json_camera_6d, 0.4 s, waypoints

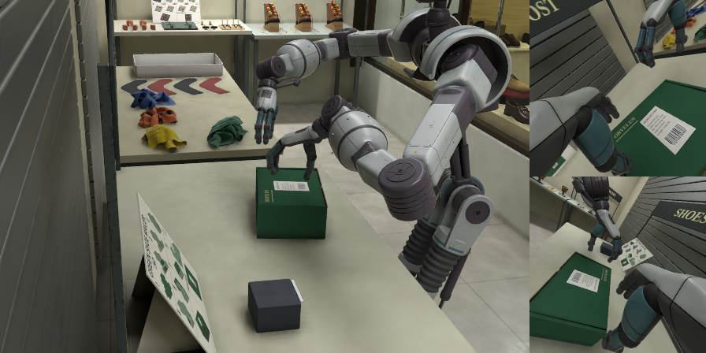R 7 -140 2236, -6 97 23, -20 21 -96, 87, tips 22 4 154, 30 112 154, 5 111 154. L 83 -17 2007, -14 90 40, 96 22 -17, 82, tips 22 -7 153, 30 -109 154, 5 -109 154. Base. Camera 945, 3 -93 -38
{"right": {"position": [0.007, -0.140, 2.236], "rotation": [0.977, 0.101, -0.186, -0.204, 0.212, -0.956], "gripper": 0.087, "thumb": [0.022, 0.004, 0.154], "index": [0.030, 0.112, 0.154], "middle": [0.005, 0.111, 0.154]}, "left": {"position": [0.083, -0.017, 2.007], "rotation": [0.247, -0.363, 0.898, 0.959, 0.224, -0.173], "gripper": 0.082, "thumb": [0.022, -0.007, 0.153], "index": [0.030, -0.109, 0.154], "middle": [0.005, -0.109, 0.154]}, "base": [0.000, 0.000, 0.000]}

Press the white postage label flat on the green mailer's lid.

{"right": {"position": [0.007, -0.139, 2.237], "rotation": [0.977, 0.099, -0.187, -0.204, 0.213, -0.955], "gripper": 0.087, "thumb": [0.022, 0.004, 0.154], "index": [0.030, 0.111, 0.155], "middle": [0.006, 0.111, 0.154]}, "left": {"position": [0.075, -0.013, 1.920], "rotation": [0.387, -0.341, 0.857, 0.903, 0.327, -0.278], "gripper": 0.087, "thumb": [0.022, -0.004, 0.153], "index": [0.030, -0.111, 0.154], "middle": [0.005, -0.112, 0.154]}, "base": [0.000, 0.000, 0.000]}
